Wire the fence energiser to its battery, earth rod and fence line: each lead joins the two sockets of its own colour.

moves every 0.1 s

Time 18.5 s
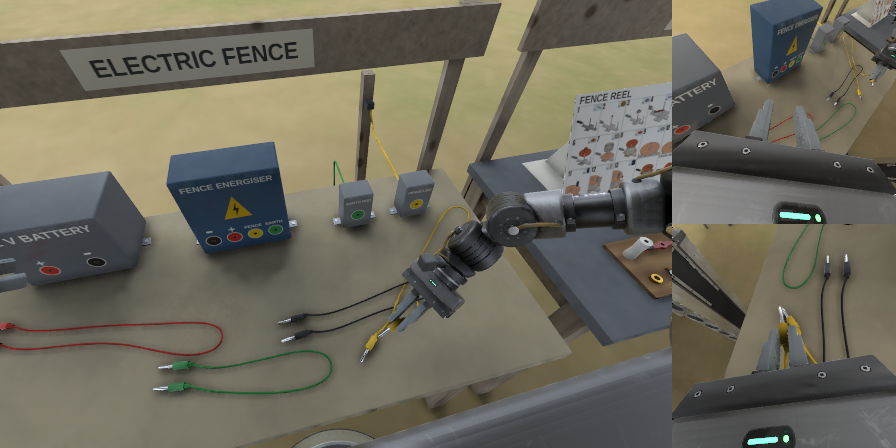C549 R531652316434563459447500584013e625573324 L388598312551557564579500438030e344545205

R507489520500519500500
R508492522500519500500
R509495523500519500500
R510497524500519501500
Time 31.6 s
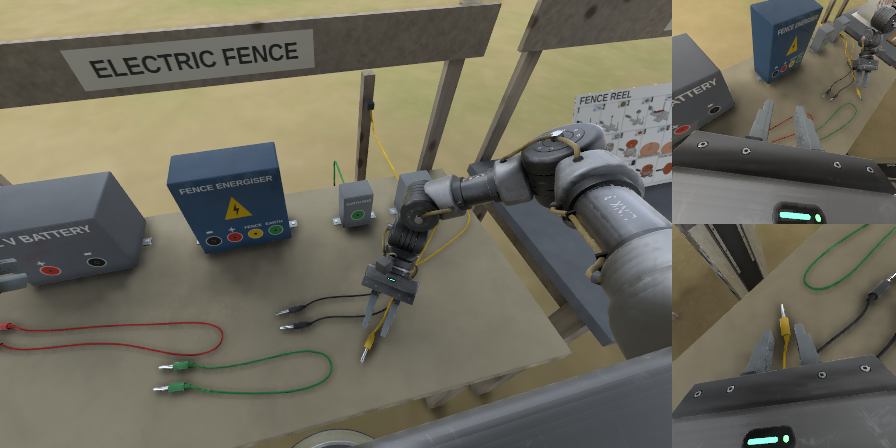C549 R521665315467560428409501542031e587577344 L388598313551557564579500438030e344546206

R494513488
R498510494
R500505498
hold
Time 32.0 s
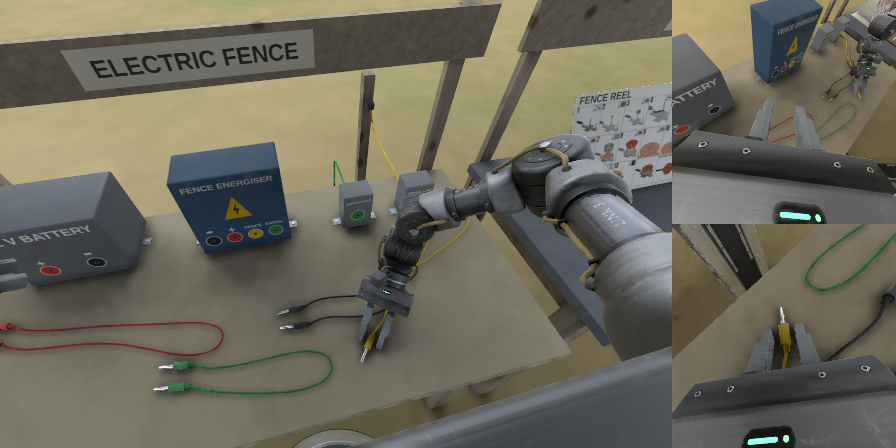C549 R519669311467561428409501542031e585580343 L388598313551557564579500438030e344546206

hold
R500501499500500500469
R500500499
hold
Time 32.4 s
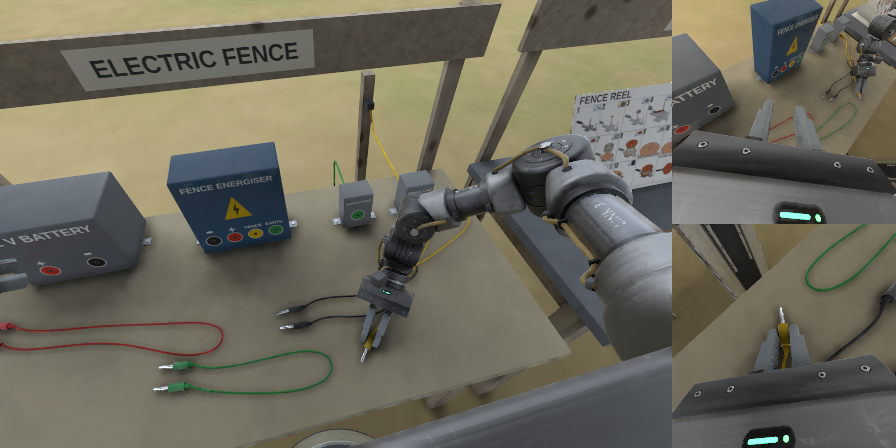C549 R519669311467561428409500542013e585580343 L388598313551557564579500438030e344546206

hold
hold
hold
hold
R498491502
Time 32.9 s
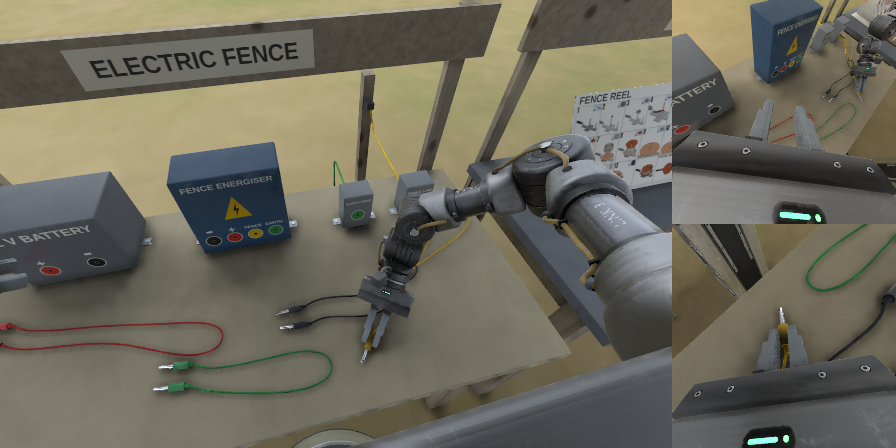C549 R519669311467560428409500542013e585580343 L388598313551557564579500438030e344546206

R495482503500502500500
R492477504500509500500
R490478505500516500500e530492493
R489480506500518501500
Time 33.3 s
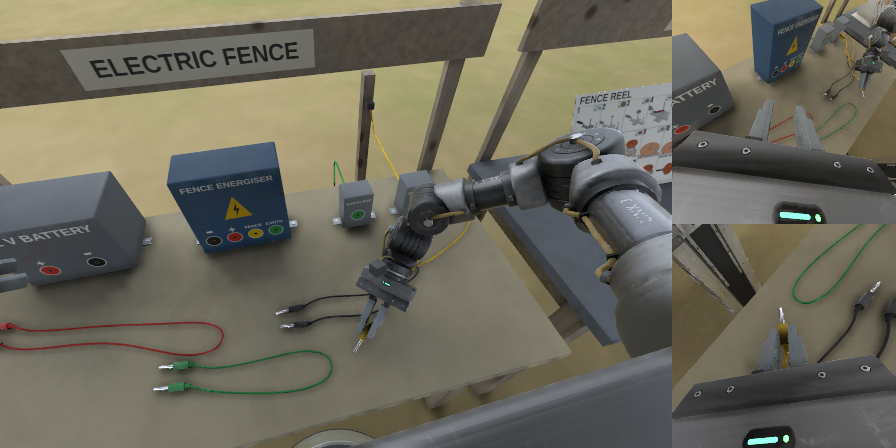C549 R516659313456561434417501556013e593576342 L388598313551557564579500438030e344545206

R487481508500518501500
R485483509500519500500
R483485510500519500500
R481487511500520500500
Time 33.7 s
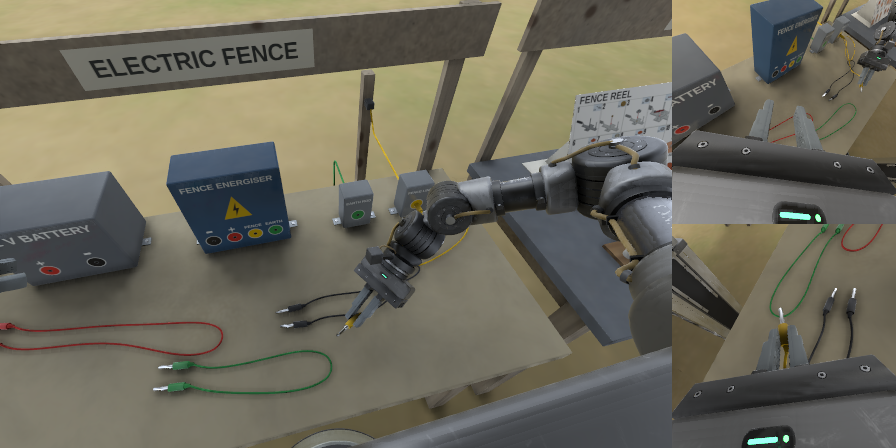C549 R509652317440561448435500576013e603576338 L388598313551557564579500438030e344545206

R481489511500519500500
R480492512500519500500
R480494513500519501500
R480496514500519501500
